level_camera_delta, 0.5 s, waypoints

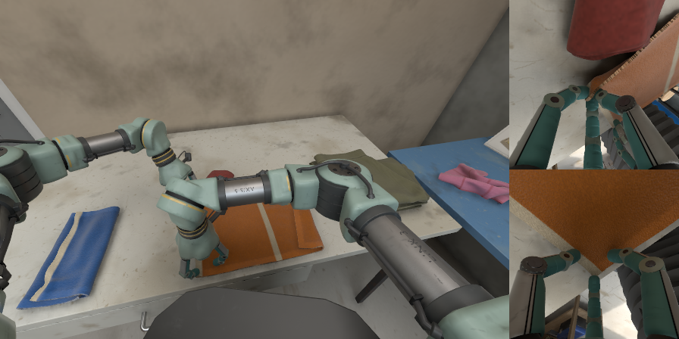R -126 536 248, -1 100 -1, 47 0 -88, 42, tips 0 -29 146, 25 15 146, -25 15 146. L -190 526 428, 37 90 -23, 89 -27 35, 0, tips 0 3 148, 10 -9 148, -3 -5 148. Base. Head 6 42. Camera 1345, 0 67 74, 100 0 0

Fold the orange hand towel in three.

R500510500501500499499t500500500i500500500m500500500 L499501500500500499543t500470477i466524469m532522467 B500500500 E500499
